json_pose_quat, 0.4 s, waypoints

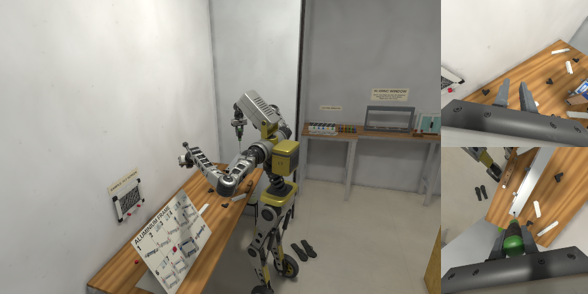R 392 -198 373, 0 0 -100, 56 83 0, 28. L 412 376 360, 72 -26 -64, -48 -86 -19, 22. Base. Camera -650 1351 1061, 57 -72 -39, -80 -60 -6
{"right": {"position": [0.392, -0.198, 0.373], "rotation": [0.000, -0.295, -0.956, 0.000], "gripper": 0.028}, "left": {"position": [0.412, 0.376, 0.360], "rotation": [0.021, 0.866, -0.267, 0.422], "gripper": 0.022}, "base": [0.000, 0.000, 0.000]}

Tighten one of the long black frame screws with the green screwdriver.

{"right": {"position": [0.391, -0.198, 0.365], "rotation": [0.000, -0.077, -0.997, 0.004], "gripper": 0.000}, "left": {"position": [0.413, 0.376, 0.360]}}
